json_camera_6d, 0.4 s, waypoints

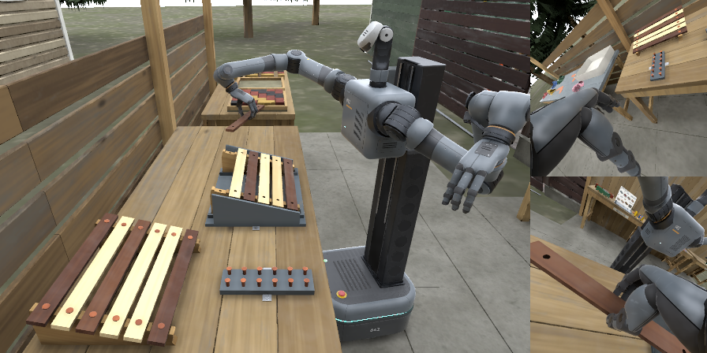R -87 -301 1710, 3 84 54, 95 14 -28, 33, tips 17 22 123, 26 71 125, 6 71 124, -15 71 121. L 478 41 849, 1 88 47, 77 -31 56, 96, tips 17 13 122, 29 -106 123, 6 -107 125, -18 -107 121. Base. Camera 702, -1 -88 -47
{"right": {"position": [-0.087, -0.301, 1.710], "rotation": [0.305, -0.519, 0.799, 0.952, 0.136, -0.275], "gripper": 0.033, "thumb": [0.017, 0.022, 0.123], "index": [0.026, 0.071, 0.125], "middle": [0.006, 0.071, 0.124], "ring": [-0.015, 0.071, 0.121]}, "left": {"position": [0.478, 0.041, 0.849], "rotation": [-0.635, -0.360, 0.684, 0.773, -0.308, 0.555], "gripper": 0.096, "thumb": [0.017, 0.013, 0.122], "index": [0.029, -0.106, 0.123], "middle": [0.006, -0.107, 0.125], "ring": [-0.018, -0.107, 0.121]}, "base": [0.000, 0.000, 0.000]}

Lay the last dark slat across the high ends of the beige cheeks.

{"right": {"position": [-0.095, -0.274, 1.651], "rotation": [0.684, -0.412, 0.602, 0.727, 0.309, -0.613], "gripper": 0.018, "thumb": [0.019, 0.043, 0.118], "index": [0.025, 0.060, 0.121], "middle": [0.006, 0.063, 0.122], "ring": [-0.015, 0.068, 0.120]}, "left": {"position": [0.478, 0.041, 0.849], "rotation": [-0.635, -0.360, 0.684, 0.773, -0.309, 0.555], "gripper": 0.096, "thumb": [0.017, 0.013, 0.122], "index": [0.029, -0.106, 0.123], "middle": [0.006, -0.107, 0.125], "ring": [-0.018, -0.107, 0.121]}, "base": [0.000, 0.000, 0.000]}
